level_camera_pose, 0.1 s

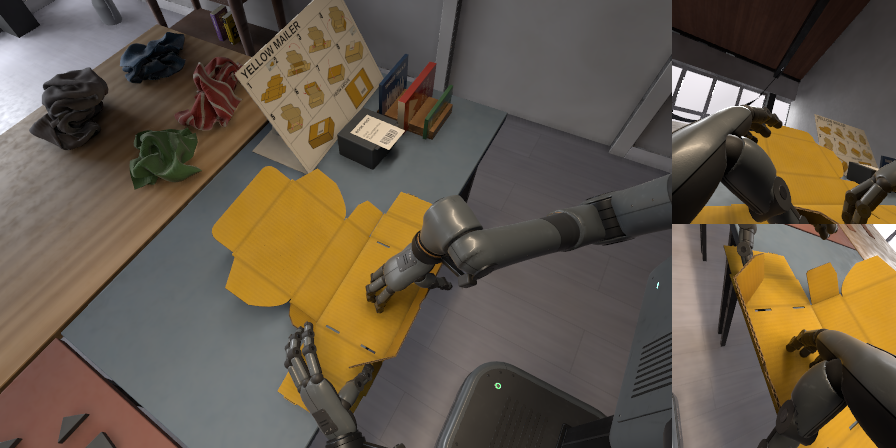R 80 767 323, 23 97 -2, -96 23 -14, 96, tips 18 -26 116, 30 116 116, 6 124 114, -19 115 116. L -65 702 200, 16 31 94, 75 58 -33, 96, tips 17 24 116, 30 -116 117, 6 -117 118, -19 -117 114. Base. Camera 794, -8 83 55, 100 10 0
R520692331523597498404523486096t500500500i500500500m500500500r500500500 L484675300516531594575558467096t500500500i500500500m500500500r500500500 B500500500

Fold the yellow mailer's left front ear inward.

R521694331528596497405527484096t499503501m500494503r500499501 L485673309517529594571563468096t501500500i500499500
